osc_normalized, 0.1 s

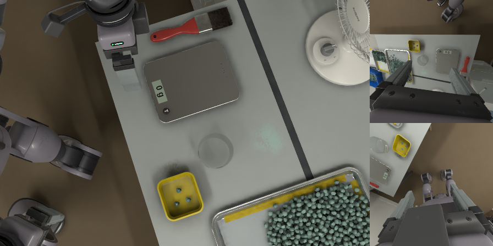R 338 42 1128, 0 0 -100, 0 -100 0, 94. L 325 379 1123, 19 -21 -96, -55 79 -28, 94. Camera 513 221 1790, -8 15 -99, 90 44 -1

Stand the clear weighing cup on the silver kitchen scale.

[0.000, 0.000, 0.000, 0.000, 0.000, 0.000, -1.00, 0.068, 0.054, -0.096, -0.105, 0.002, 0.164, -1.00]
